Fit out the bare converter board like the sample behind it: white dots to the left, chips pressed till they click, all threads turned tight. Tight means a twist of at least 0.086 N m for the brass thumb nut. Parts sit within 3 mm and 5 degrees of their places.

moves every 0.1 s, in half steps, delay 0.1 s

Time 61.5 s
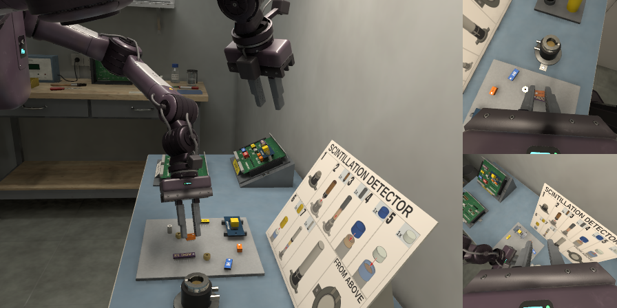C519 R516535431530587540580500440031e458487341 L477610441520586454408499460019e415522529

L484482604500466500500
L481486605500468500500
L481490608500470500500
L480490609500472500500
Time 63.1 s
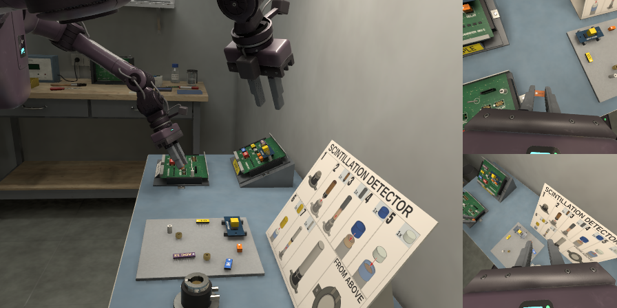C519 R515534431530587540580500440031e458487341 L461605537549586488477500403019e362509564

L483510594500464500500
L485510581500466500500
L489510557503470499500
L491508535502478501500
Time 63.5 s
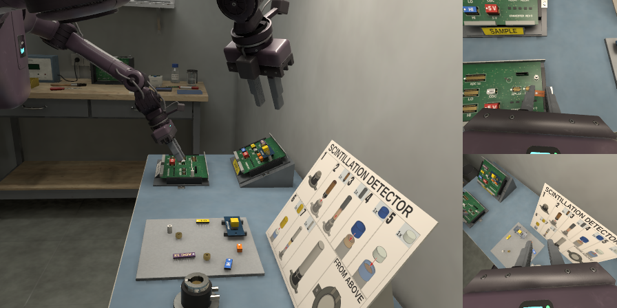C519 R515534432530587540580500440031e458487341 L458608557550586501504499400019e358509564

L496504514500488500500
hold
hold
hold
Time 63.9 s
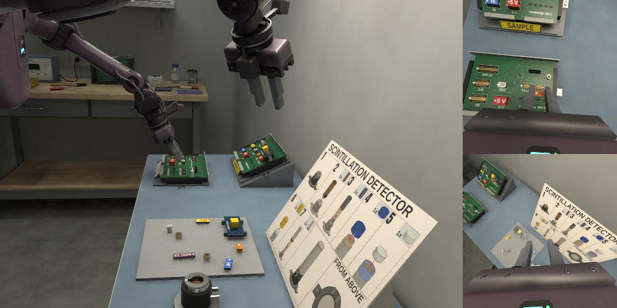C519 R515534431530587540580500440031e458487341 L457609560550587505511500401019e358509564

L498498499
hold
hold
L501496498
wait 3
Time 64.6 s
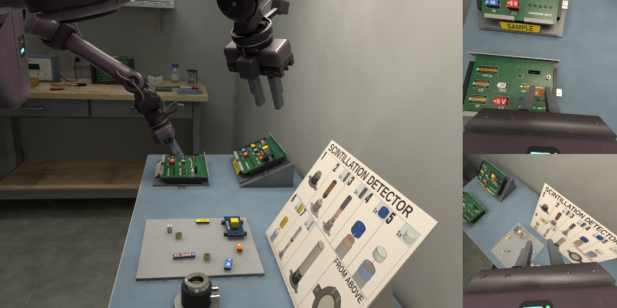C519 R515534431530587540580500440031e458487341 L458609560550587505511500401019e358509564

L511514498
L522530500
L517536499
L507532500
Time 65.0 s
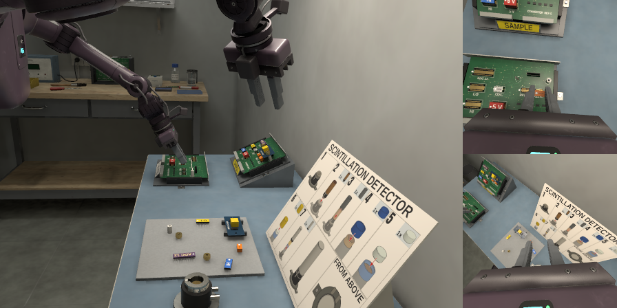C519 R516534431530587539580500440031e458487341 L461614561550587505511500401019e363512563

L501524498
L497516498
L497512498
L498510499
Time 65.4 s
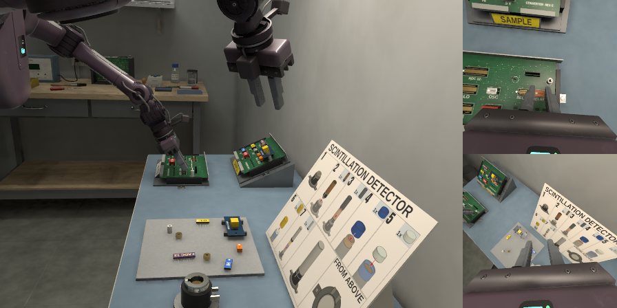C519 R515534431530587540580500440031e458487341 L462619561550587505511500401019e365514562

L498508499e513500499
L498506499
hold
hold
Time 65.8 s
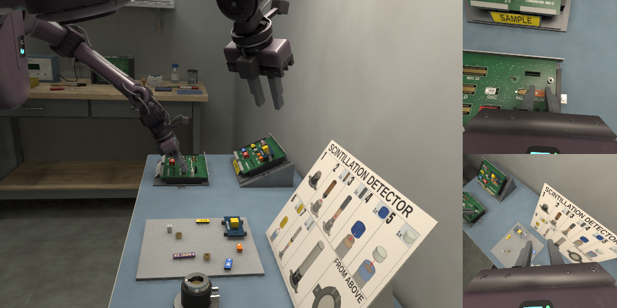C519 R515534431530587540580500440031e458487341 L462620561550586505511500401019e366514562

hold
L497514498
L497522498
L497530498
L497538498
L496538499
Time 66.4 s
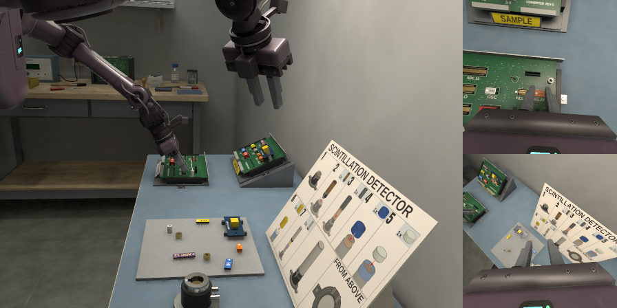C519 R515534431530587540580500440031e459487341 L462620561551586506511500401019e366515562

L496536499
L497524498
L497510498
L497502498
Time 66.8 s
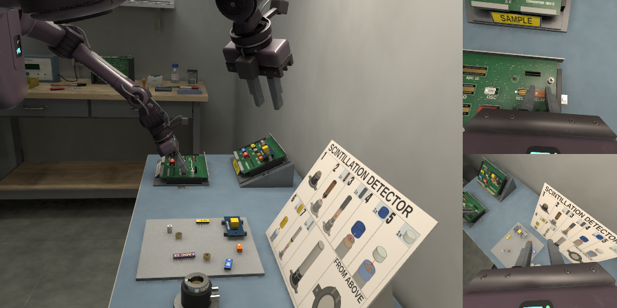C519 R515535431530587540580500440031e459487342 L462620561551586506511500401019e366515562

L497496498
L497494498
hold
hold
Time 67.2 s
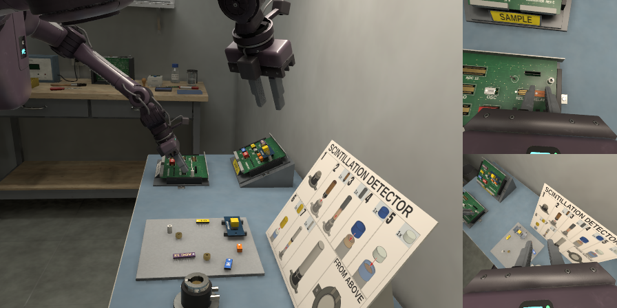C519 R516535432530587539580500440031e458487341 L462620561550586506511500401019e366514562

hold
hold
L497492498500500500510
L497492498500500500506
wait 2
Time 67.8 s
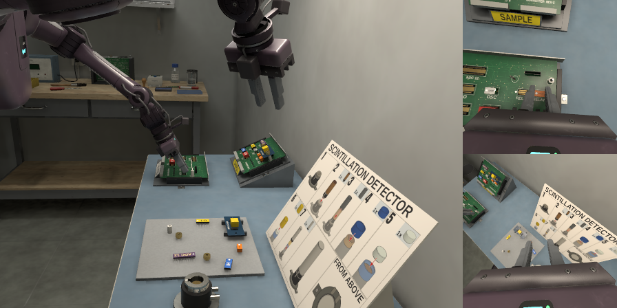C519 R516534432530587539580500440031e458487341 L462620561550586506512500401019e365514562

hold
L497498498
L498496499
L500486500
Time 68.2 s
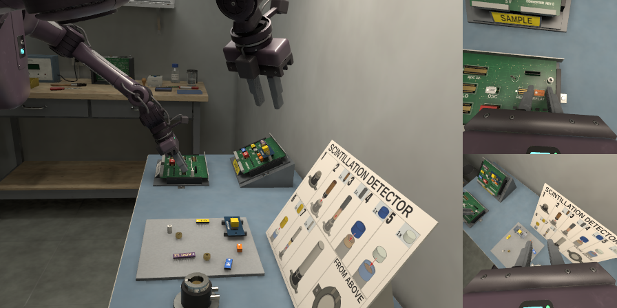C519 R515534431530587540580500440031e458487341 L461619560550586506511500401025e365514562

L499468497500502500500
L497450493502504501500
L496448466502510501503
L498460427499518502500
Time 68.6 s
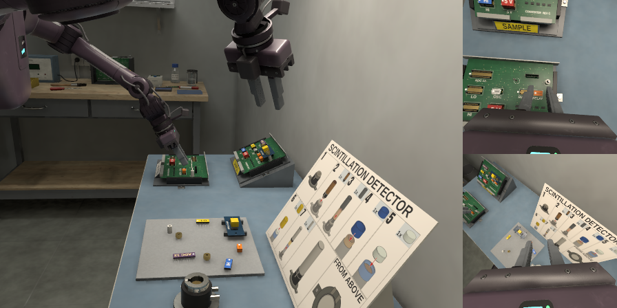C519 R515534432530587539580500440031e458487341 L461610558550587504507500400025e362510564

L498476398499522502500
L499486389500520500500
L497492388502516501500
L497496388501514503500e538510494
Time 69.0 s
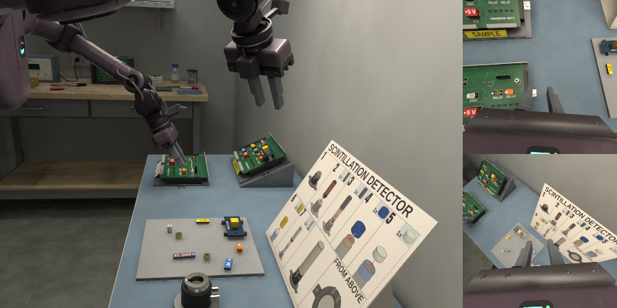C519 R515534431530587540580500440031e458487341 L461606534549587497493501400028e365511563

L497500388499514502500
L499500389500514500500
L496504390500514500500
L496504390500512500500
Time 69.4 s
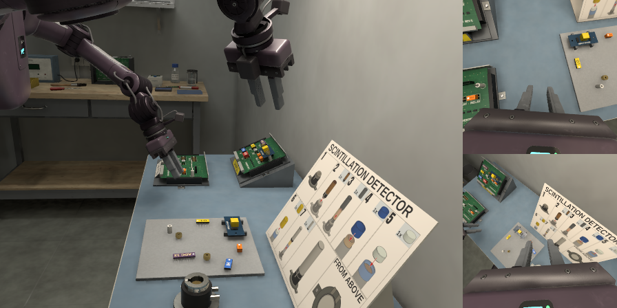C519 R515534431530587540580500440031e458487341 L461607510548587492482500402028e374515561

L496508390499512502500
L498510391499514502500
L498514391500516500500e564528461
L495520391502516501500
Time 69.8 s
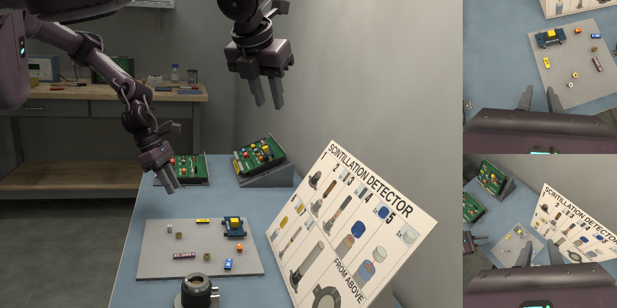C519 R516534431530587540580500440031e458487341 L461609485546588487472500404028e387522554

L496522404502516501500
L496524426499516502500
L497518457500512500500
L497506483500506500500
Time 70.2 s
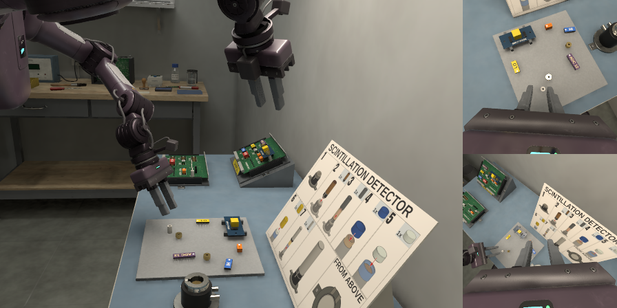C519 R516535431530587540580500440031e458487341 L461614468543588482461501408028e396527545

hold
hold
hold
L497500501
L497502501
